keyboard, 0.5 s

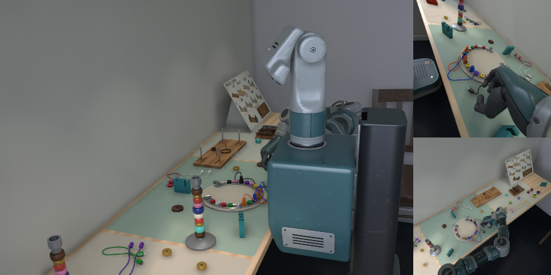R 222 642 1465, 7 96 -28, -95 -1 -30, 10, tips 18 29 107, 17 65 108, 6 43 74, -10 40 66, -22 39 60. Base. Camera 699, -2 32 95, 100 6 0

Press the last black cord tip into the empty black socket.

> d9 f21 s1 q13
